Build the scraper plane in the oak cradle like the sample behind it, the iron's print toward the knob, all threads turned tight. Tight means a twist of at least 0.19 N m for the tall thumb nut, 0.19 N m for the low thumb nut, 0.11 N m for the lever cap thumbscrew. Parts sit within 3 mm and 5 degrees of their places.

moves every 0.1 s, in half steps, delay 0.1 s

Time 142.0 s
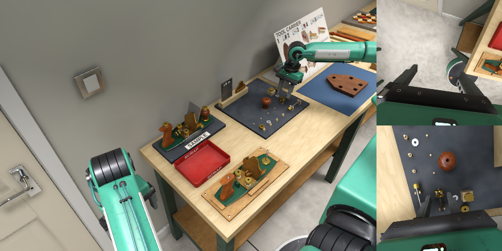C544 R594708512486599489435499576040e692651491 L453661332501600499572500570110e493635254

R501508496
R501520494500500498500
R499526496
R497526496
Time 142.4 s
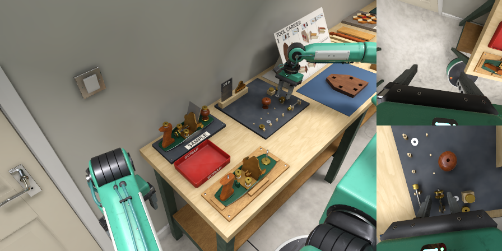C544 R594711512487599489435500576040e692651491 L453661332501600499572500570110e493635254

R499522496
R500514498
hold
hold
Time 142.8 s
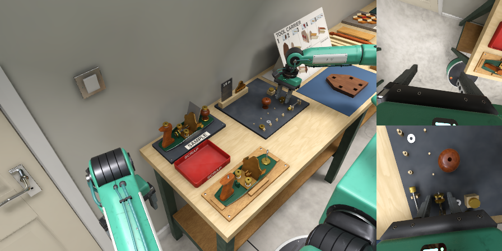C544 R594716511487599489435500576040e691653492 L453661332501600499572500570110e493635254

R502498498500500500460
hold
hold
hold
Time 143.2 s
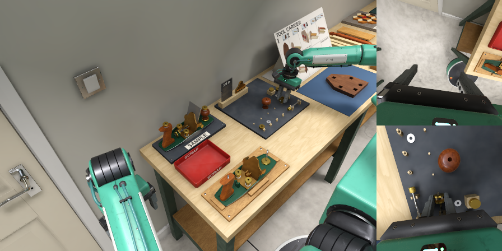C544 R593716511487599489435500576025e691653492 L453661332501600499572500570110e493635254

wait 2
R502484500
R502470498
R501452494
R496442487e494478499
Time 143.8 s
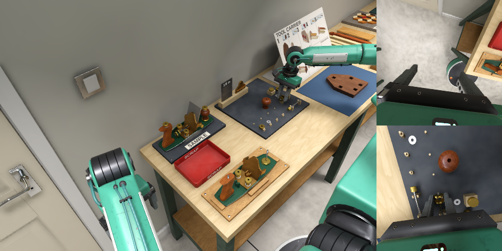C544 R593712511487599489435500576025e691651491 L453661332501600499572500570110e493635254

R481442465e486472501
R467448439e476472502
R455458421
R450468412
